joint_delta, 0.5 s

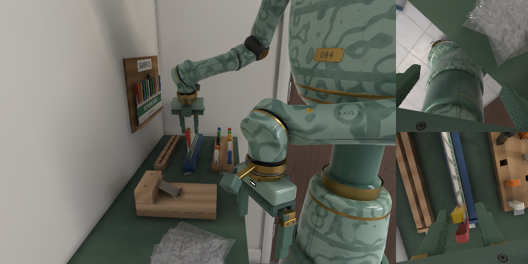R joints -13 36 -5 96 57 -106 -18, 246 -450 966, -12 -21 -97, -87 50 0, 36. L joints 8 0 -46 77 35 -98 75, 284 26 914, 0 0 -100, 0 -100 0, 110. Torso joints 618. Base. Camera 535 325 1245, -36 -87 -33, -92 39 -2

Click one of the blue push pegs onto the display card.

R390500544687555379618500 L499500500501500499500500 B500500500
